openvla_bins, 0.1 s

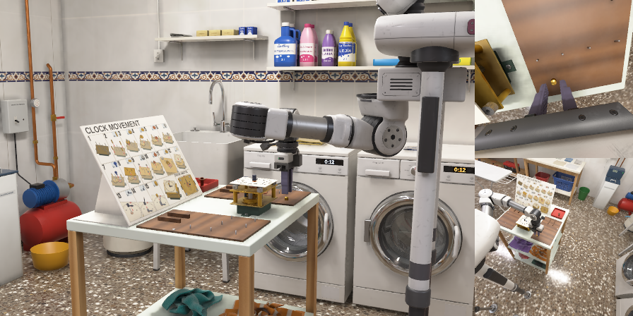R 157 99 1709, 0 99 16, 41 -15 90, 24. Base. Camera 403, 0 -99 -16

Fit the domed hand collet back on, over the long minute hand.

128 129 128 128 128 128 56 128 128 128
